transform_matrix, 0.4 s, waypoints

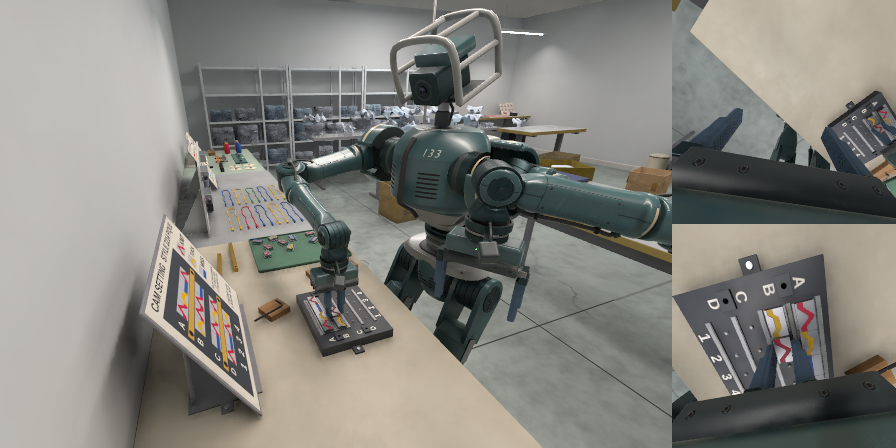R 387 32 48, 0 0 -100, 98 -18 0, 21. L 297 349 232, 0 0 -100, 39 -92 0, 110. Base. Camera 752 634 574, -49 -79 -38, -85 53 0
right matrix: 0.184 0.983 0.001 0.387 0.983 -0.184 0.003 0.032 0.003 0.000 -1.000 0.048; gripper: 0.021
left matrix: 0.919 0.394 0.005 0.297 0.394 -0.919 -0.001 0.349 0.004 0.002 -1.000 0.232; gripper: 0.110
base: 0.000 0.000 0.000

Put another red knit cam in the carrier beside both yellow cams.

right matrix: 0.184 0.983 0.002 0.387 0.983 -0.184 0.003 0.032 0.003 0.001 -1.000 0.042; gripper: 0.012
